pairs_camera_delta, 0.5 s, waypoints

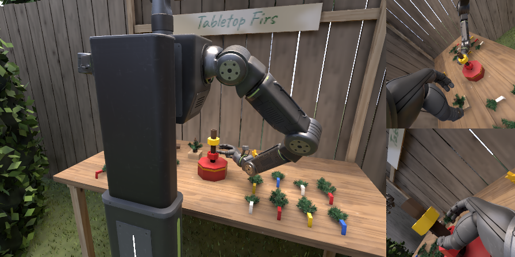R 131 102 1039, -94 -12 33, 35 -29 89, 45, tips 13 10 105, 20 67 106, 6 68 105, -8 34 52, -18 33 47. L -130 -127 1130, 0 96 29, -98 -6 21, 45, tips 13 -11 105, 20 -68 106, 5 -68 105, -8 -34 56, -17 -33 50. Base. Camera 541, 0 -96 -29

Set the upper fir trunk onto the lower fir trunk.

R: position x=+80 y=-44 z=-19 rotation rx=+9.7 ry=-10.2 rz=-31.9 grip=+1 thumb thumb_x=+0 thumb_y=+0 thumb_z=+0 index index_x=+0 index_y=+0 index_z=+0 middle middle_x=+0 middle_y=+0 middle_z=+0 ring ring_x=+0 ring_y=+0 ring_z=+3 little little_x=+0 little_y=+0 little_z=+3 | L: position x=+1 y=+145 z=-3 rotation rx=+0.5 ry=+3.5 rz=+0.8 grip=+1 thumb thumb_x=+0 thumb_y=+0 thumb_z=+0 index index_x=+0 index_y=+0 index_z=+0 middle middle_x=+0 middle_y=+1 middle_z=+0 ring ring_x=+0 ring_y=+0 ring_z=+0 little little_x=+0 little_y=+0 little_z=+0 | base forward=+0 left=+0 turn_left=+0.0
